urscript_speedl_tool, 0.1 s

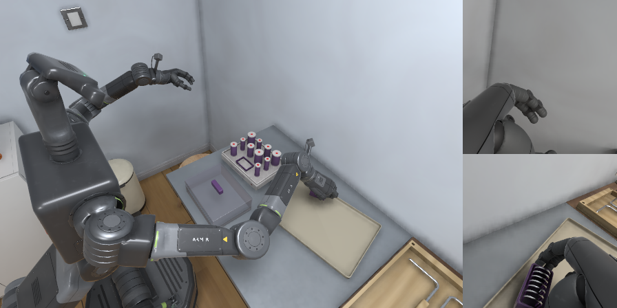R 337 777 574, 15 94 30, 88 1 -47, 56, tips 15 12 124, 23 82 125, 6 82 125, -10 41 58, -21 40 53. L -191 602 1041, 82 58 -5, -7 0 -100, 45, tips 15 -17 124, 24 -77 125, 6 -77 125, -10 -40 66, -21 -39 59. Base. Camera 823, 0 71 70, 100 0 0

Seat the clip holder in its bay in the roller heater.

speedl(in_tool([0.038, -0.132, -0.119, -0.06, 0.00, 0.17]), a=5) # right
rq_move(146) # right
set_thumb([0.000, 0.000, 0.000]) # right
set_index([0.000, 0.000, 0.000]) # right
set_middle([0.000, 0.000, 0.000]) # right
set_ring([0.000, 0.000, 0.000]) # right
set_little([0.000, 0.000, 0.000]) # right
speedl(in_tool([0.000, 0.000, 0.000, 0.00, 0.00, 0.00]), a=5) # left
rq_move(136) # left
set_thumb([0.000, 0.000, 0.000]) # left
set_index([0.000, 0.000, 0.000]) # left
set_middle([0.000, 0.000, 0.000]) # left
set_ring([0.000, 0.000, 0.000]) # left
set_little([0.000, 0.000, 0.000]) # left
set_base([0.000, 0.000, 0.00])
